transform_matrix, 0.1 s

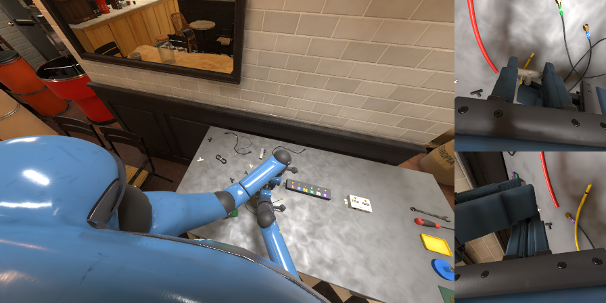R 495 -17 86, 88 22 -42, -41 -9 -91, 5. L 507 -54 92, -8 -2 -100, -97 -23 8, 35. Base. Camera 98 28 855, 55 23 -80, 38 -92 0
right matrix: 0.235 -0.405 0.883 0.495 -0.972 -0.093 0.216 -0.017 -0.006 -0.910 -0.416 0.086; gripper: 0.005
left matrix: 0.233 -0.969 -0.077 0.507 -0.972 -0.233 -0.019 -0.054 0.001 0.079 -0.997 0.092; gripper: 0.035
base: 0.000 0.000 0.000

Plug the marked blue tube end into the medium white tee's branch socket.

right matrix: 0.237 -0.403 0.884 0.495 -0.972 -0.092 0.218 -0.017 -0.007 -0.910 -0.414 0.087; gripper: 0.022
left matrix: 0.233 -0.969 -0.076 0.507 -0.972 -0.232 -0.020 -0.054 0.001 0.079 -0.997 0.092; gripper: 0.025
